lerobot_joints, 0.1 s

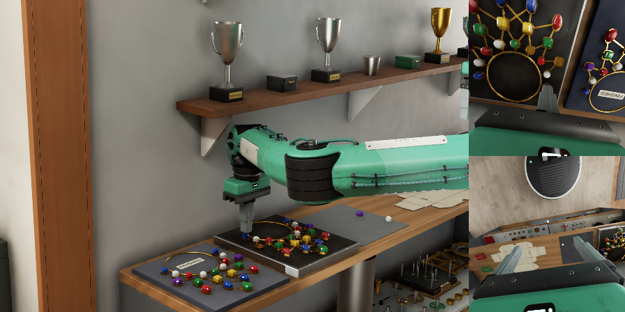R joints 111 41 -82 126 -64 98 -93, 402 -135 313, 0 0 -100, 0 100 0, 110. L joints 80 43 -86 73 84 -85 31, 704 336 52, 0 0 -100, 0 100 0, 0. Torso joints 590. Camera -387 1483 671, 68 -68 -27, -71 -71 2
{"right_j1.pos": 111.3, "right_j2.pos": 41.3, "right_j3.pos": -82.4, "right_j4.pos": 125.7, "right_j5.pos": -64.3, "right_j6.pos": 97.8, "right_j7.pos": -92.7, "right_grip.pos": 100, "left_j1.pos": 79.9, "left_j2.pos": 42.7, "left_j3.pos": -85.8, "left_j4.pos": 73.4, "left_j5.pos": 83.7, "left_j6.pos": -85.3, "left_j7.pos": 30.8, "left_grip.pos": 0, "t1.pos": 590.0}

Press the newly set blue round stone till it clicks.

{"right_j1.pos": 111.3, "right_j2.pos": 41.3, "right_j3.pos": -82.4, "right_j4.pos": 125.7, "right_j5.pos": -64.3, "right_j6.pos": 97.8, "right_j7.pos": -92.7, "right_grip.pos": 100, "left_j1.pos": 79.6, "left_j2.pos": 42.6, "left_j3.pos": -85.8, "left_j4.pos": 73.2, "left_j5.pos": 83.5, "left_j6.pos": -84.9, "left_j7.pos": 30.8, "left_grip.pos": 0, "t1.pos": 590.0}
